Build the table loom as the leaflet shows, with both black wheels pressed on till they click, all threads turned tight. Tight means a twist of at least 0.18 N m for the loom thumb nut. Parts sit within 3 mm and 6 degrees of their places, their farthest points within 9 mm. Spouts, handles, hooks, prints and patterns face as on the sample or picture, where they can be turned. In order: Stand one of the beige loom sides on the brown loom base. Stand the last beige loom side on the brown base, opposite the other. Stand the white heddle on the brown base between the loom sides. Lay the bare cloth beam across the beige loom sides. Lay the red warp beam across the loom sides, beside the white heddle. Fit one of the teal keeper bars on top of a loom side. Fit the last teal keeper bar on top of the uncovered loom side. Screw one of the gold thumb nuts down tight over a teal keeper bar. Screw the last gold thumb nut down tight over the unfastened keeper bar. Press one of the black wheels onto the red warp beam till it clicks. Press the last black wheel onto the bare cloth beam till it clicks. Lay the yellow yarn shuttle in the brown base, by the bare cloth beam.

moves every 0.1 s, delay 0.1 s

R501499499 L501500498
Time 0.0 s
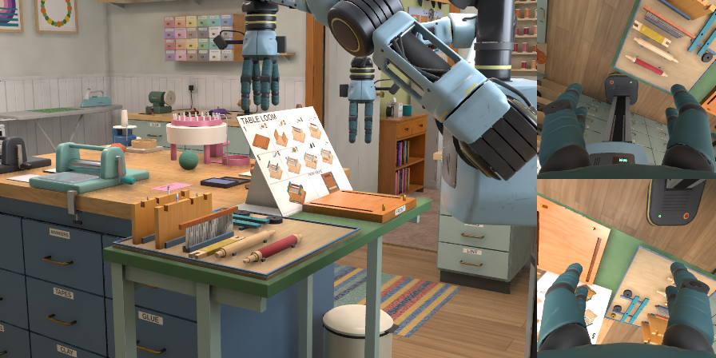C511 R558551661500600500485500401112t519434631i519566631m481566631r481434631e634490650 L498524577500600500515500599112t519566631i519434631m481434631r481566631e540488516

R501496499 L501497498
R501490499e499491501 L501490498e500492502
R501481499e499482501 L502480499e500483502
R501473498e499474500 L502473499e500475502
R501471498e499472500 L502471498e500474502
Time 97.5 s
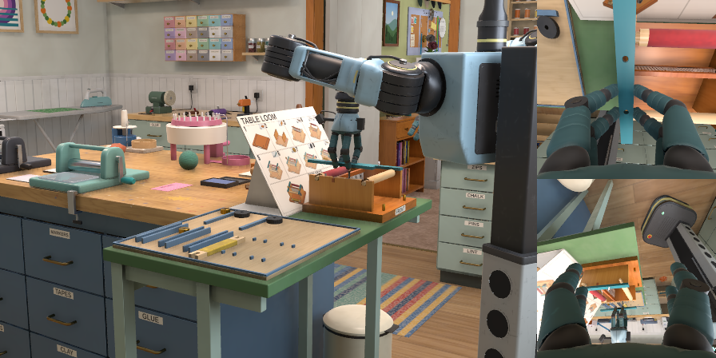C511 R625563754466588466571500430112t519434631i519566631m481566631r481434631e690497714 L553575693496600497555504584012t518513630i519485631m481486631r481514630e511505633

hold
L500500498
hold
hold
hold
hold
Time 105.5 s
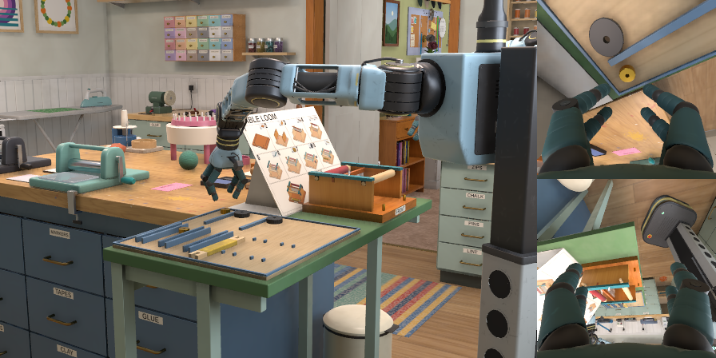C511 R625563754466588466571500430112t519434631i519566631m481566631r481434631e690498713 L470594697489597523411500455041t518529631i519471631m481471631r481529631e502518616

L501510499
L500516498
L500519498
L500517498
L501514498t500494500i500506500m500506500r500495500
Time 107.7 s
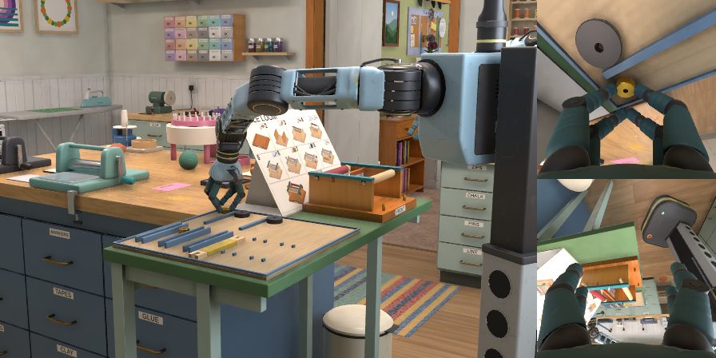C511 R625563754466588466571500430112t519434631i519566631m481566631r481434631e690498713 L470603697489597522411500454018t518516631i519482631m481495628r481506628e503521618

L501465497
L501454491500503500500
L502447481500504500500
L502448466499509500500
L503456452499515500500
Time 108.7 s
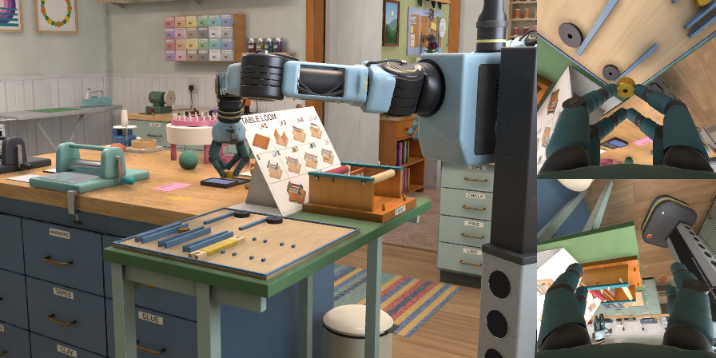C511 R625563753466588466571500430112t519434631i519566631m481566631r481434631e690498714 L479573675496597524401499485018t518516631i519481632m481495628r481506628e500514587

L565493521499513499500e499491518
L565494528499510499500e499488527
L564495531500509499500e500488534
L562495533500508499500e502487540
L561496535501507499500e505487546
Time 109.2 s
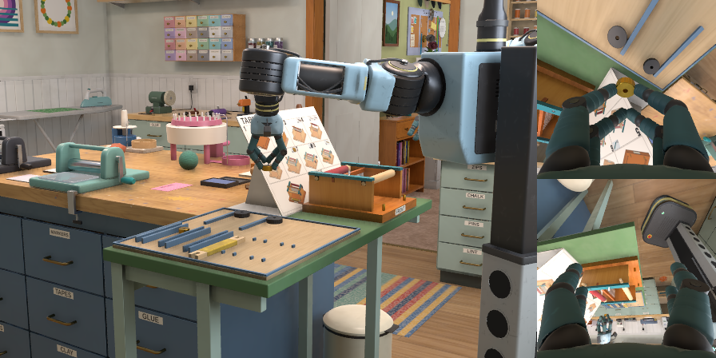C511 R625563754466588466571500430112t519434631i519566631m481566631r481434631e690497714 L503571684499597523400499501018t518516631i519481632m481495628r481506628e499510594

L561496537501507499500
L560497538501507500500
L560497538501506500500
L560497538500506499500
L559497538500506499500
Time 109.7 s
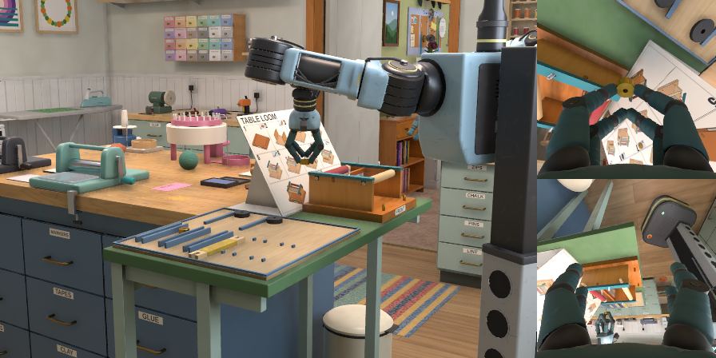C511 R625563754466588466571500430112t519434631i519566631m481566631r481434631e690497714 L528569699501597523401499511018t518516631i519481632m481495628r481506628e503505614

L559497538501506499500e528494554
L559497538501506499500
L559497538501505499500
L559497538501506500500
L559497538502506500500
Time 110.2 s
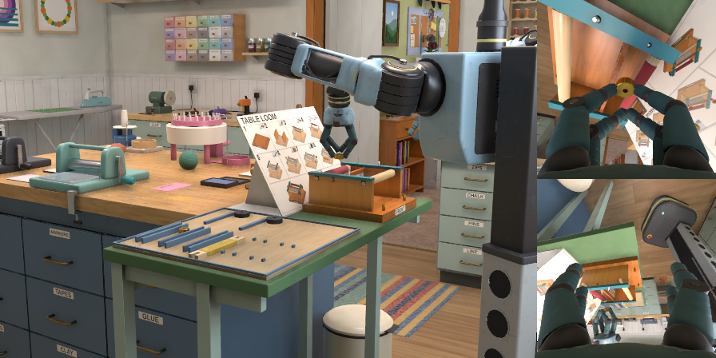C511 R625563754466588466571500430112t519434631i519566631m481566631r481434631e690497713 L553568716504597523402500519018t518516631i519481632m481495628r481506628e515503636

L557498537502506500500
L553499534502506499500
L546502529501506499500
L537506523
L525510516501503500500
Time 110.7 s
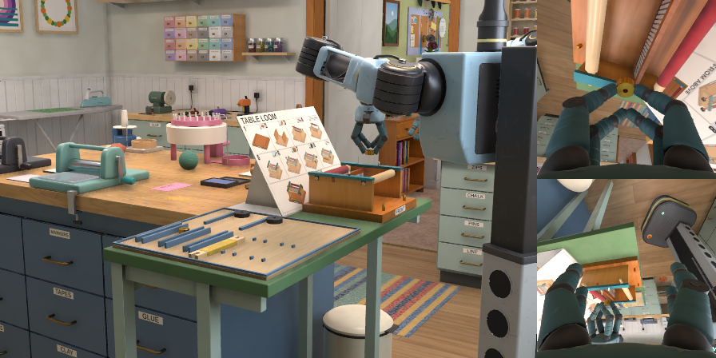C511 R625563754466588466571500430112t519434631i519566631m481566631r481434631e690497713 L578568732506597523404500528018t518516631i519481632m481495628r481506628e536506655

L514512508502502500500
L505511503
Lt500485494i500527488
hold
hold
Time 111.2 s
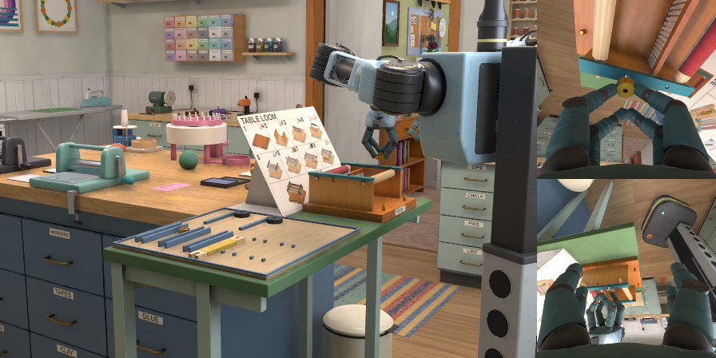C511 R625563754466588466571500430112t519434631i519566631m481566631r481434631e690497713 L583573736507597524405499530018t518516631i519481632m481495628r481506628e539509658

hold
hold
hold
L498499498
hold
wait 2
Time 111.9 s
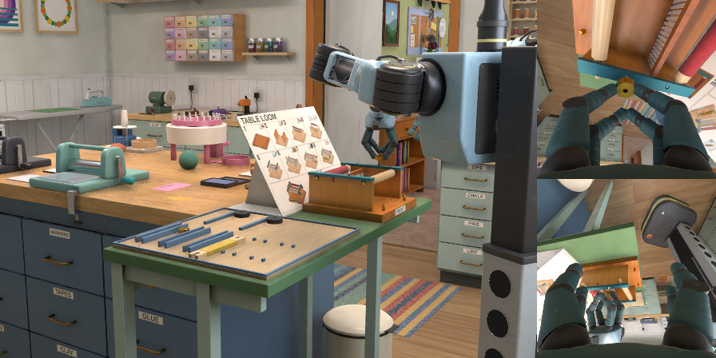C511 R625563754466588466571500430112t519434631i519566631m481566631r481434631e690497713 L583573736507597524405499530018t518516631i519481632m481495628r481506628e539509657

L499500498
L498501497499500498500
L497502497
L498503498499500498500
L499503498
L500504498
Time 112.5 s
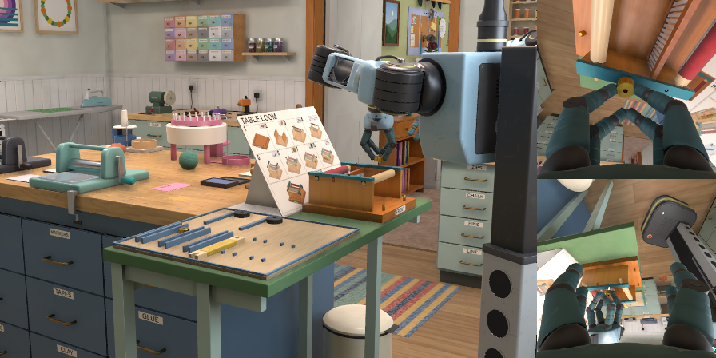C511 R625563754466588466571500430112t519434631i519566631m481566631r481434631e690497713 L582574736509597523405501530018t518516631i519481632m481495628r481506628e538509657

L500504498
L499505498
L499505499
L499503498
hold
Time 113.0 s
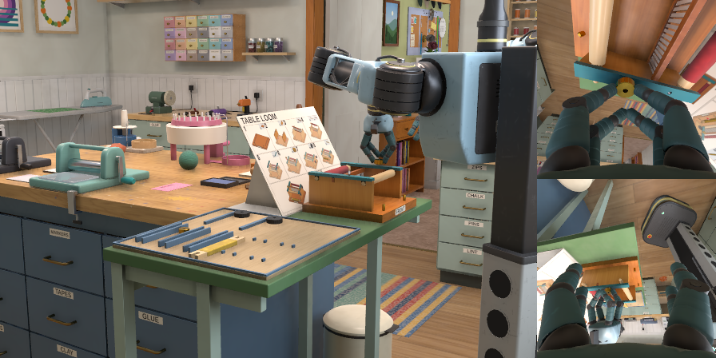C511 R625563754466588466571500430112t519434631i519566631m481566631r481434631e690497713 L582576736509597523405502530018t518516631i519481632m481495628r481506628e538511657

hold
hold
L501500498500514500500
L503500497500530500500
L504500496500548500500
L505500494501560500500
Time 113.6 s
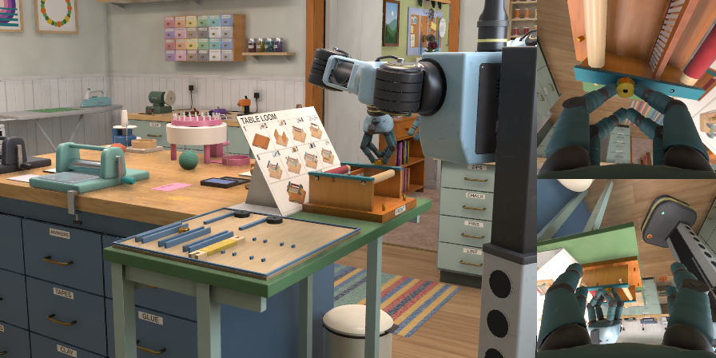C511 R625563754466588466571500430112t519434631i519566631m481566631r481434631e690497714 L583576735513597520413502549018t518516631i519481632m481495628r481506628e538513658

L505500492501568499500
L504500491500571499500
L503500490500572500500
L501500490501572500500
L499500489501572499500
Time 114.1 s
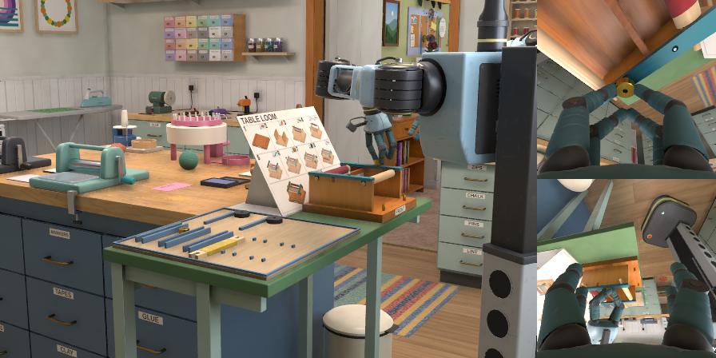C511 R625563754466588466571500430112t519434631i519566631m481566631r481434631e690497714 L585576732524597502483502598018t518515631i519481632m481495628r481506628e543518660

L497500489500572499500
L495500490500572500500
L494500491500571500500
L493500492500564500500
L493500493501557500500
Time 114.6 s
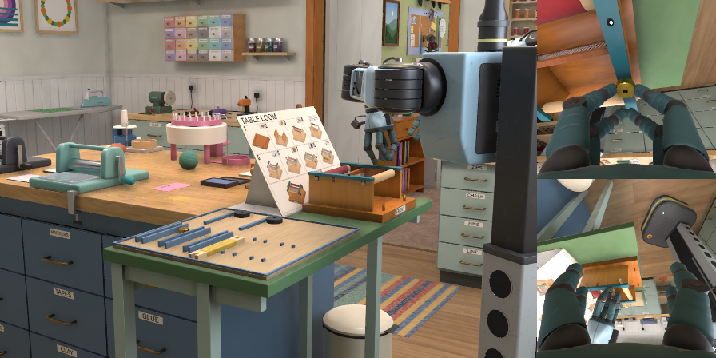C511 R625563754466588466571500430112t519434631i519566631m481566631r481434631e690497714 L584576728514597480577502564018t518516631i519482632m481495628r481506628e560520664

L492500494501553500500
Re498501501 L491500495501557500500e510504500
L490500497500563501500e504503501
L490500500500568501500
L490500501500571501500
